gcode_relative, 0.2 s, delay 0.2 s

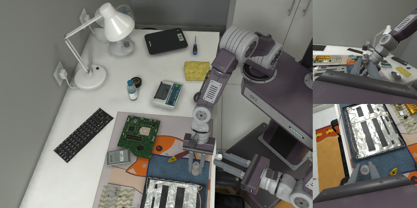R 505 -64 56, 35 29 -89, 64 -77 0, 28. L 468 6 223, 34 -92 -18, -94 -35 0, 25. Camera 810 236 1109, -29 -50 -82, -80 59 -8

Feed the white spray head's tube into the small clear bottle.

T1 G91 G1 X0.0 Y0.0 Z0.0 A0.0 B0.0 C0.0 S40.0
T2 G91 G1 X0.0 Y0.0 Z0.0 A0.0 B0.0 C0.0 S14.8
